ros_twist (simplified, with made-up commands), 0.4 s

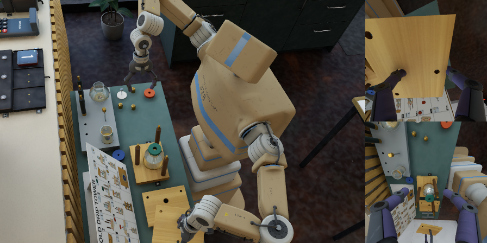R 318 -199 287, 2 17 -98, -99 11 0, 73, tips 0 -45 146, 0 45 147. L 347 392 136, 16 -7 -98, 42 91 1, 77, tips 0 48 146, 0 -46 147. Base. Camera 614 665 1436, -29 -47 -83, -93 35 13

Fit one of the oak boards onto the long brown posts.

right_twist: {linear: {x: 0.000, y: 0.000, z: 0.000}, angular: {x: 0.00, y: 0.00, z: 0.00}}
right_gripper: {position: 0.073}
right_thumb: {thumb_x: 0.000, thumb_y: 0.000, thumb_z: 0.000}
right_index: {index_x: 0.000, index_y: 0.000, index_z: 0.000}
left_twist: {linear: {x: 0.018, y: -0.163, z: 0.102}, angular: {x: -0.01, y: -0.01, z: -0.65}}
left_gripper: {position: 0.062}
left_thumb: {thumb_x: 0.000, thumb_y: 0.000, thumb_z: 0.000}
left_index: {index_x: 0.000, index_y: 0.000, index_z: 0.000}
cmd_vel: {linear: {x: 0.000, y: 0.000}, angular: {z: 0.000}}
